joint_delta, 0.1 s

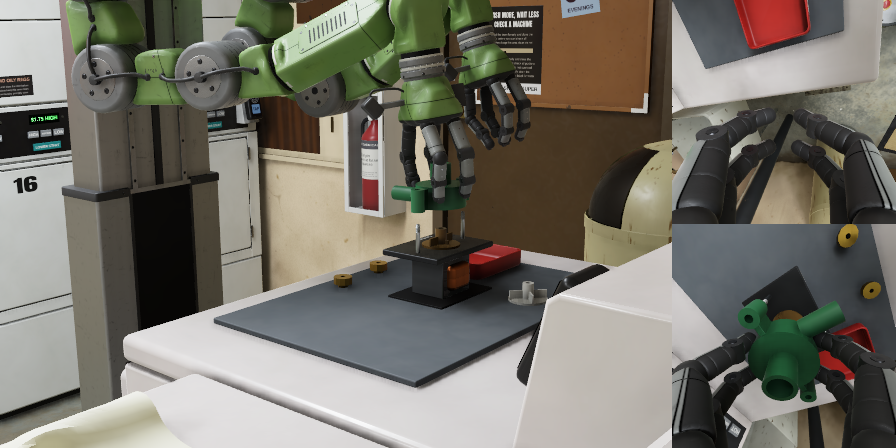R joints -21 8 72 36 50 -135 -79, 572 -7 155, 15 5 -99, -86 49 -10, 52, tips 19 -33 146, 18 35 146, -18 34 146, -18 -34 146. L joints 12 -28 86 73 120 148 94, 488 282 189, 30 6 -95, -93 26 -27, 16, tips 18 16 147, 18 -16 147, -18 -16 147, -18 16 147. Torso joints 791. Base. Camera 1282 -985 378, -66 72 -22, 74 68 -2

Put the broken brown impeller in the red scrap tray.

R518477531508510481504485t500517496i500474493m500475493r500526493 L457521496474471518534501t500500500i500500500m500500500r500500500 B500500500
